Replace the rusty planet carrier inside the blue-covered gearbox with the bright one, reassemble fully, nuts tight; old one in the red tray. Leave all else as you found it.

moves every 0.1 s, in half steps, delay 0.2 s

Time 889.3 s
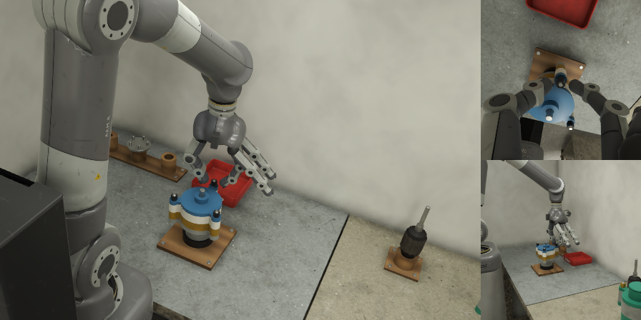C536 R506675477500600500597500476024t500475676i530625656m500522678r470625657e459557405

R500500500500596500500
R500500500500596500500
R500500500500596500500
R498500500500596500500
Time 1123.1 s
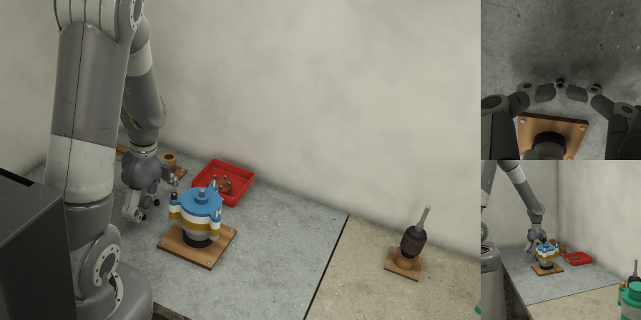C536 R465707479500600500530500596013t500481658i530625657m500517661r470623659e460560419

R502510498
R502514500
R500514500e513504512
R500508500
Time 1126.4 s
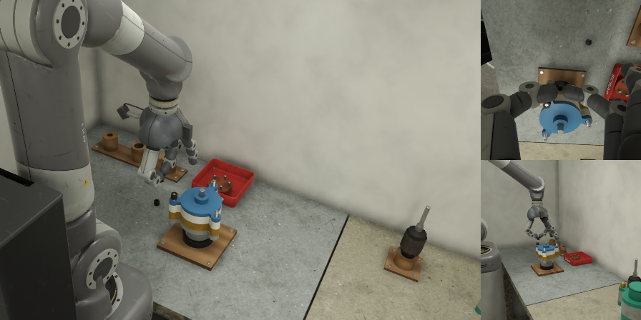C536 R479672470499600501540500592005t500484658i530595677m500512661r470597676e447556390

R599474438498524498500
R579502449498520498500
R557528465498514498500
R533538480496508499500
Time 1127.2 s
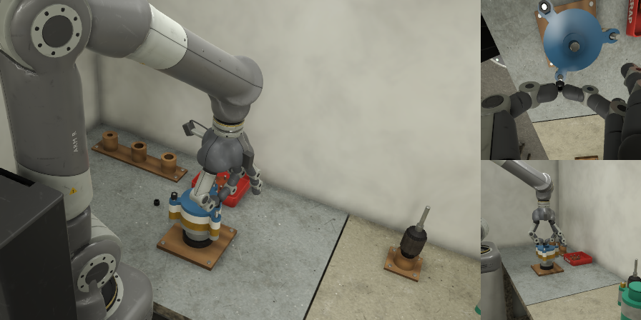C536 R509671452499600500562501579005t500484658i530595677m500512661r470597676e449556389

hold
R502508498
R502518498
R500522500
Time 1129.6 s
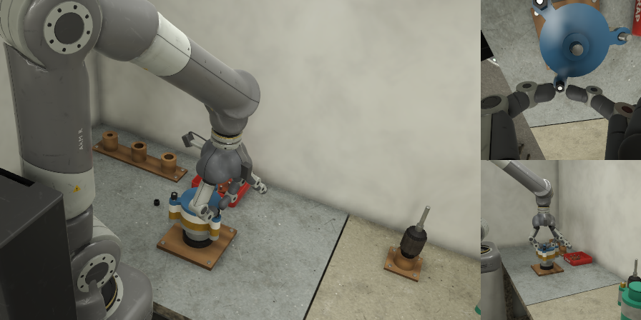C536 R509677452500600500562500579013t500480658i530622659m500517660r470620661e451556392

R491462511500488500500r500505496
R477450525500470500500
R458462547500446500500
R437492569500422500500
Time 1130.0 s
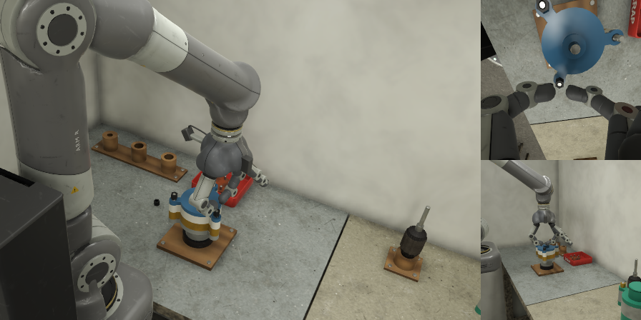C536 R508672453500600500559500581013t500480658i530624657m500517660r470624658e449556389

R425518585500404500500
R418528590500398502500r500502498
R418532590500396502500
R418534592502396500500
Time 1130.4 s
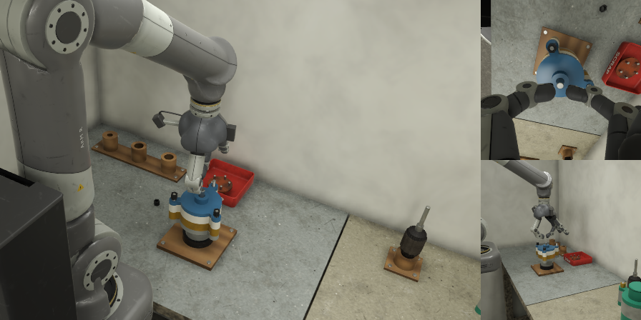C536 R495669467500600500507500600013t500480658i530624657m500517660r470623658e450556391

R425544583502406500500
R437562567502422502500
R458574547502446502500
R477580523502472502500
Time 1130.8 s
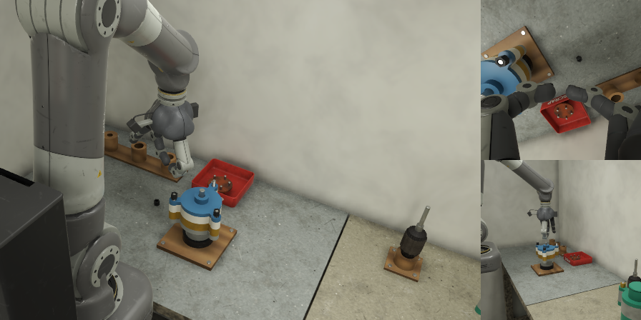C536 R478677486501600499436501576013t500480658i530624657m500517660r470623659e456556405

R491582509502490500500
R500582502
R502570500
R500552498
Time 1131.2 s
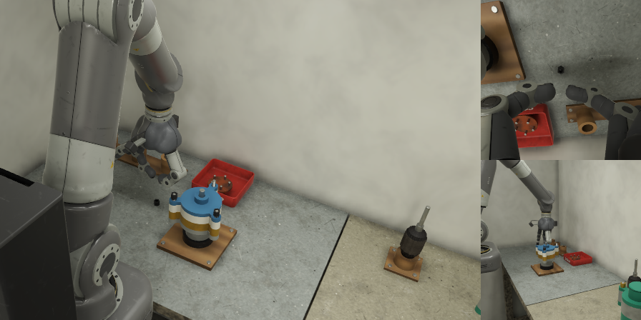C536 R471694493500600499417501556013t500480658i530624657m500517660r470623659e461560420

R500530498
R502512498502500500500
hold
hold
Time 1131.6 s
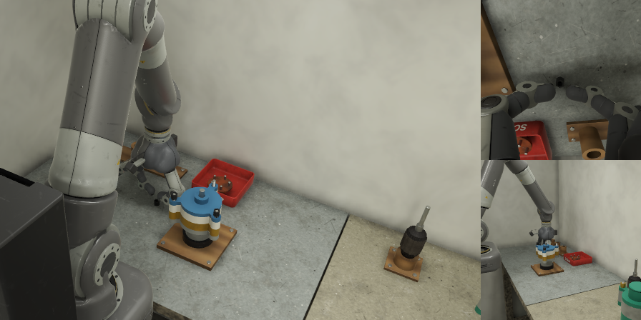C536 R471706493500600499418501557013t500480658i530624657m500517660r470623659e464563428

hold
R500506500
R500512502
R500516502
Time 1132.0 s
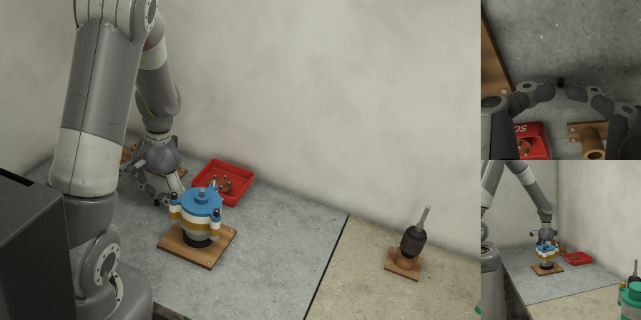C536 R471706493500600500418500557013t500480658i530624657m500517660r470623659e464563428

R500514500
R500508498
hold
hold
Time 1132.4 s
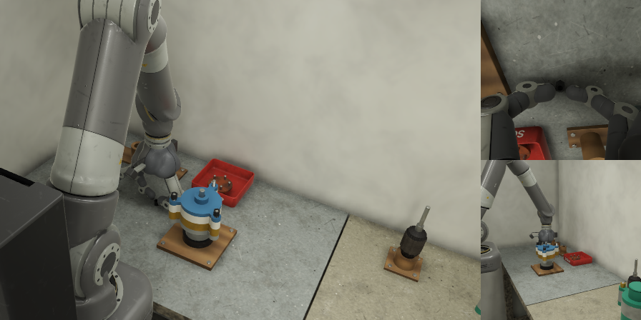C536 R471709493500600500418500557013t500480658i530624657m500517660r470623659e465564430

Rt500504500m500496500r500502498
Rt500505500m500495500
Rt500505500m500495500
Rt500504500m500495500
Rt500499500m500499500
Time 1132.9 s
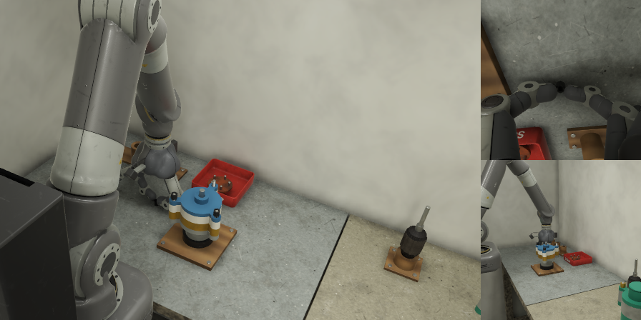C536 R471710493500600500418500557007t500484658i530624657m500514660r470622660e465564430

Rt500501498i500498502m500496497r500502498
Rt500503497i500495505m500494496r500498501
Rt500504497i500493506m500493496r500494505
Ri500492506r500492506
Rt500505497i500492506m500492496r500494505
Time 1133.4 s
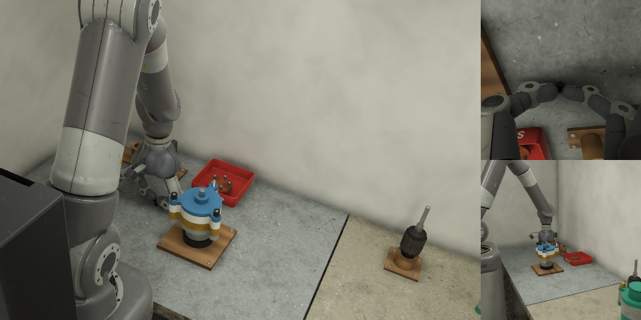C536 R471710493500600500418500557005t500484658i530622659m500512660r470619662e465564430

Ri500492506r500495503
Ri500492505r500498501
Ri500492505r500498501
R500498500i500492505r500494503
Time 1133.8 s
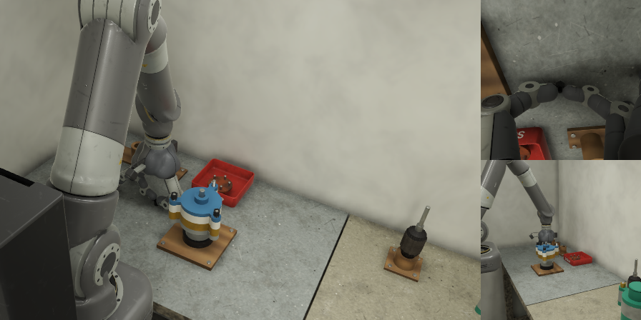C536 R471710493500600500418500557005t500484658i530612667m500512660r470609669e465564430

R500486500i500492505r500494504
R500472500i500492505r500494504
R502458500i500494503r500494503
R504446499500498500500i500496502r500498501
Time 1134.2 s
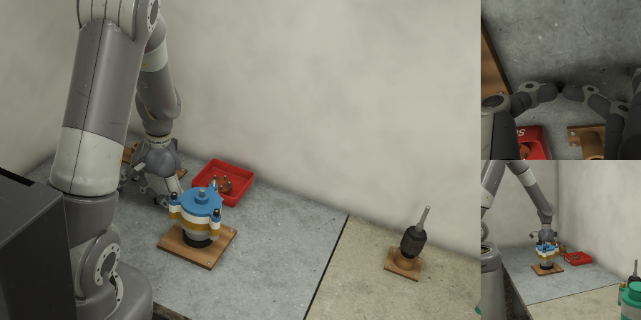C536 R471708493500600500418500557005t500484658i530603673m500512660r470604672e465564429

R511436495500496500500
R519430492500492500500i500497501r500498500
R538428485500486500500r500498501
R556428475498480500500
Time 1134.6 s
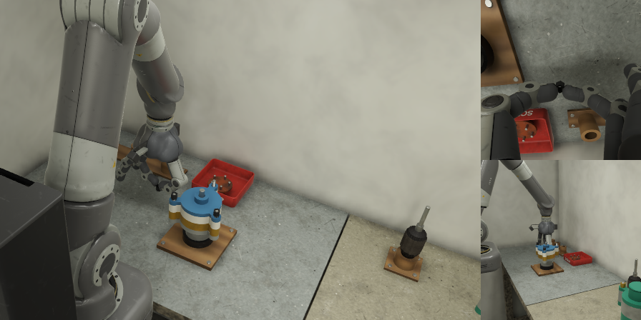C536 R473695492500600500416500555005t500484658i530598675m500512660r470601674e462560421

R573432467498472500500i500499500r500496501
R585436462498468500500r500498501
R590440461498468500500
R583446462498468500500r500498501
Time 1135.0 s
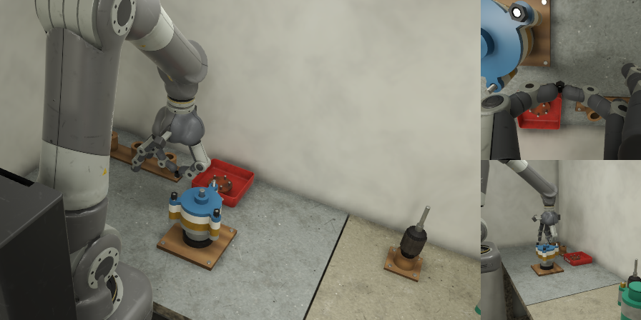C536 R486679486500600501408500539005t500484658i530595676m500512660r470597676e459557409

R568466470498474500500
R551486478500482500500
R530510488500490500500
R511522495498496500500
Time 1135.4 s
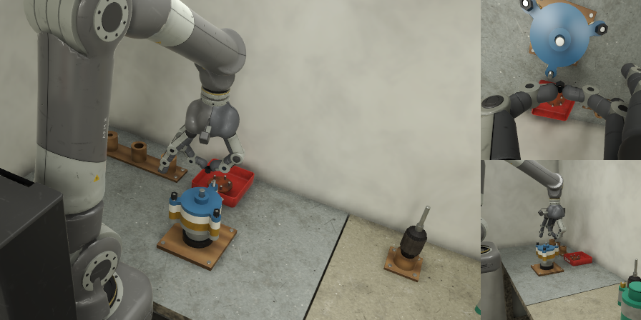C536 R503670479500600500402499518005t500484658i530595676m500512660r470595676e458556403

R502518498
R500506500500500498500
hold
hold
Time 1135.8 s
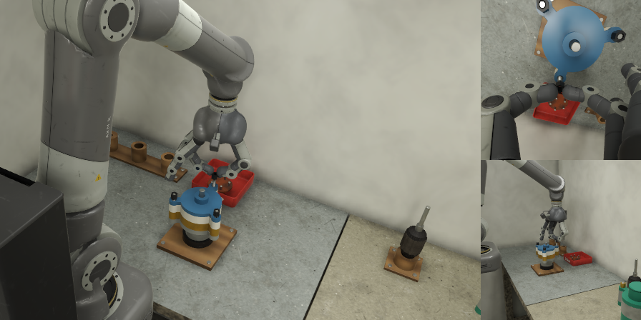C536 R506673478499600500401499514005t500484658i530595676m500512660r470595677e460557404

R502508500
R500518500
R500522500
R500518500
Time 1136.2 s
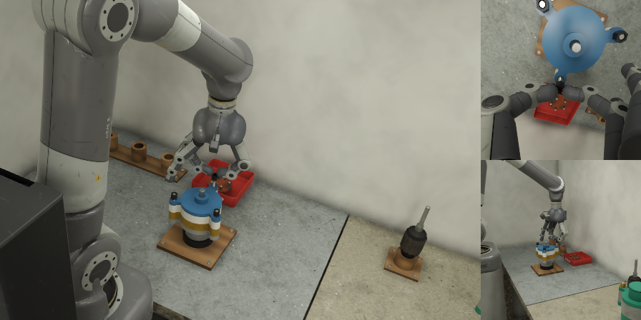C536 R506674478500600500401500515005t500484658i530595676m500512660r470595677e460557404

R500510498
hold
hold
Rt500504498m500494497
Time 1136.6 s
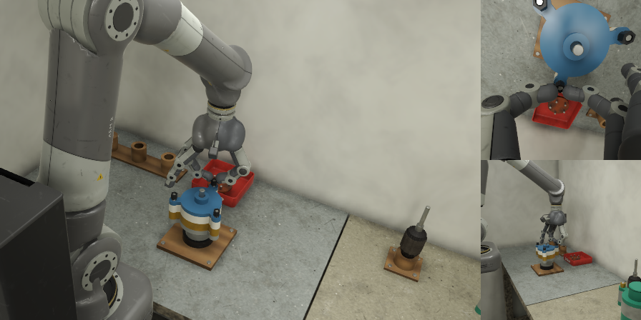C536 R506677478500600500401500515005t500484658i530595676m500513660r470595677e461557406

Rt500501499m500498499
Rt500499500m500501500
Rt500497500m500502500
R500500500t500496500m500504500
Rt500497500i500510495m500504500r500510495
Rt500499500i500517491r500517491
Ri500517491r500517490
R500498500i500516489r500516489
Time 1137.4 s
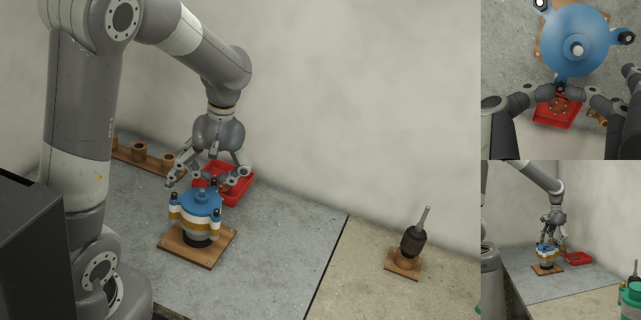C536 R506677478500600500401500515011t500481658i530596675m500516660r470596676e461557406

R500488500i500514489r500514489
R500474500i500511491r500512491
R500468500i500508494r500508494
R500470500r500504497
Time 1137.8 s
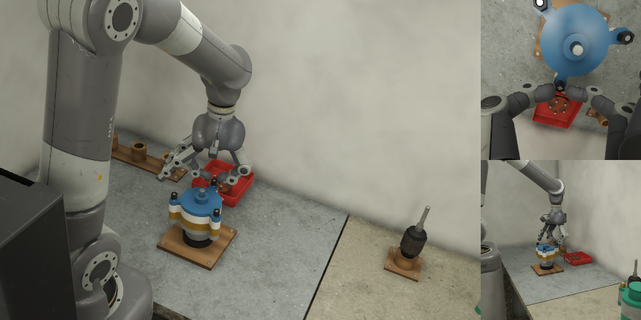C536 R506676478500600500401500515013t500481658i530617663m500517660r470616663e461557405

R502482500
hold
R500500500
hold
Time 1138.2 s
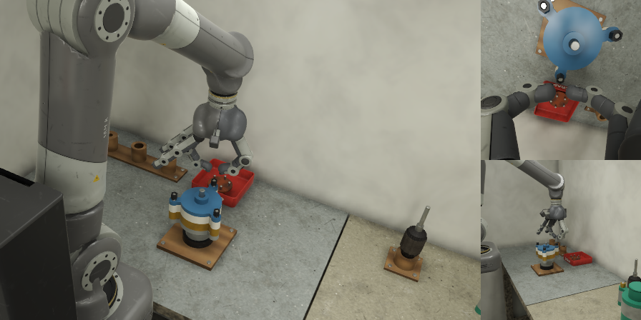C536 R506670478500600500401500515013t500481658i530625657m500517660r470625657e459556403

hold
Rt500492508m500508507
Rt500470520m500531519
Rt500446521m500551520
Rt500438511m500559511
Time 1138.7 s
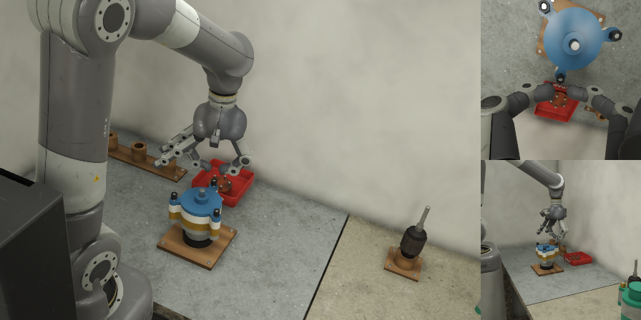C536 R506670478500600500401500515020t500478662i530625657m500521664r470625657e459556403

Rt500453501
Rt500473496m500527496
Rt500486496
hold
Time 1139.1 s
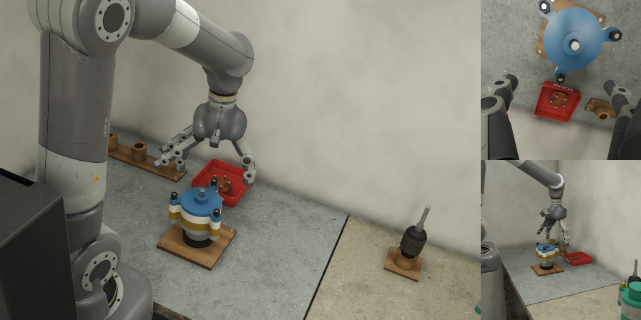C536 R506670478500600500401500515141t500417679i530625657m500581680r470625657e459556403

Rt500501499m500496500
Rt500510500m500488500
Rt500511500m500488500
Rt500511499m500490499
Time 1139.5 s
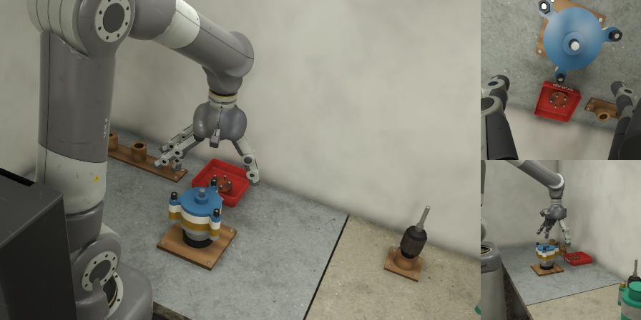C536 R506670478500600500401500515152t500411676i530625657m500587678r470625657e459556403

Rt500508499m500489499
Rt500507500m500489500
Rt500506500m500488500
Rt500507500m500487500
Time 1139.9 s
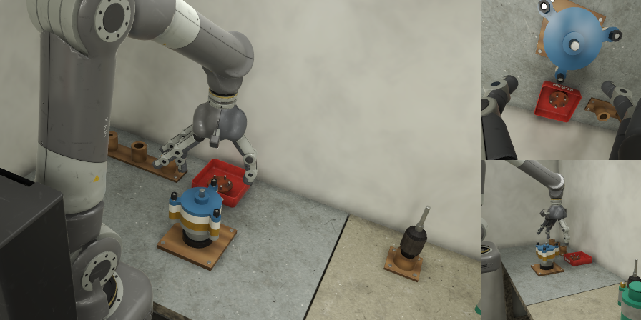C536 R506670478500600500401500515124t500423676i530625657m500571678r470625657e459556403

Rt500507500m500488500
Rt500508499m500488500
Rt500508499m500488500
Rt500509500m500488500
